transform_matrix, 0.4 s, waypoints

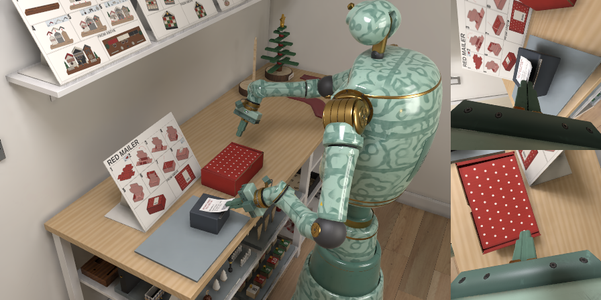R 571 -132 145, 20 37 -91, 98 -9 18, 0. L 378 275 116, 86 11 -50, -50 -8 -87, 0. Base. Camera -242 1354 1143, 43 -72 -54, -86 -52 1
right matrix: 0.012 0.979 0.205 0.571 0.925 -0.089 0.369 -0.132 0.379 0.185 -0.907 0.145; gripper: 0.000
left matrix: 0.137 -0.495 0.858 0.378 -0.991 -0.077 0.113 0.275 0.010 -0.865 -0.501 0.116; gripper: 0.000
base: 0.000 0.000 0.000

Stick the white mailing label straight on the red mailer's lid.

right matrix: 0.012 0.979 0.205 0.571 0.925 -0.089 0.368 -0.132 0.379 0.185 -0.907 0.144
left matrix: 0.137 -0.494 0.858 0.407 -0.991 -0.077 0.114 0.279 0.010 -0.866 -0.500 0.188
